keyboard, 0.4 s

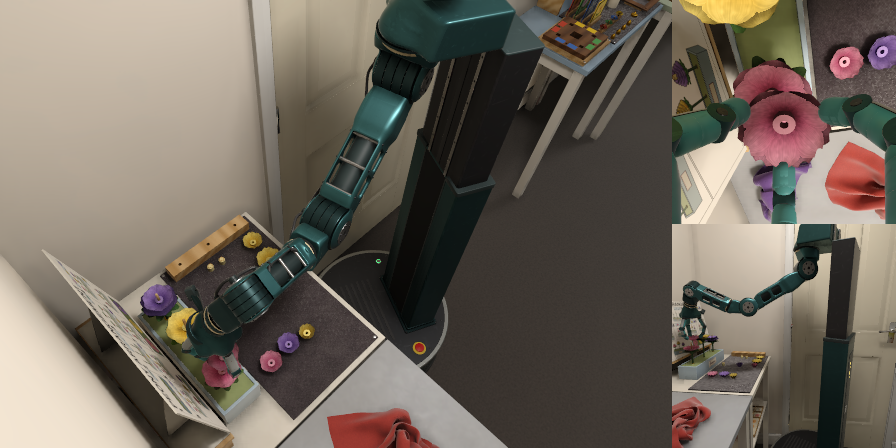R -181 1030 407, 0 100 0, 100 0 9, 56, tips 0 -36 152, 32 18 152, -31 18 152. Base. Camera 1249, 4 81 58, 100 -5 0

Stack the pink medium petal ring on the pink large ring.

> a6 f3 s5 x15
